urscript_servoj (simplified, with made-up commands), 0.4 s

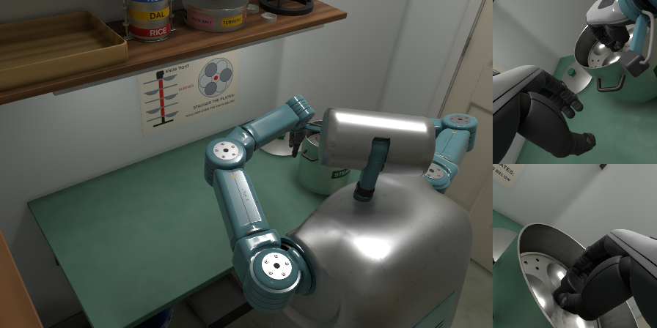R joints 105 79 -107 130 21 -78 96, 519 -409 175, 35 -20 -92, 79 -47 40, 23, tips 14 28 123, 19 66 125, 3 66 126. L joints 109 -12 -87 72 72 -67 47, 487 -208 241, 0 0 -100, -73 68 0, 34, tips 15 -22 124, 21 -71 126, 4 -71 125. Torso joints 248. Base. Camera -269 620 1042, 60 -51 -62, -61 -79 6
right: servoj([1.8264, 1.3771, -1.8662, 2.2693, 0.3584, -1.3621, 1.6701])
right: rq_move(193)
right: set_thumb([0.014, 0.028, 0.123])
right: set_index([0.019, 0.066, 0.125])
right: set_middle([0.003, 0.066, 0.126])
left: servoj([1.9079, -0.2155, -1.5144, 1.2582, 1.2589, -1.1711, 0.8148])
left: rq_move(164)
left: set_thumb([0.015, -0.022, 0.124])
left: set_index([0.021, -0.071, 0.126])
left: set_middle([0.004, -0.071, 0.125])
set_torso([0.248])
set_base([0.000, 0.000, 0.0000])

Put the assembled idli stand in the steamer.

right: servoj([1.8166, 1.3777, -1.8682, 2.2706, 0.3473, -1.3605, 1.6772])
right: rq_move(233)
right: set_thumb([0.016, 0.046, 0.118])
right: set_index([0.020, 0.053, 0.121])
right: set_middle([0.004, 0.058, 0.122])
left: rq_move(163)
left: set_thumb([0.015, -0.021, 0.125])
left: set_middle([0.004, -0.071, 0.126])
set_base([0.000, 0.000, 0.0002])
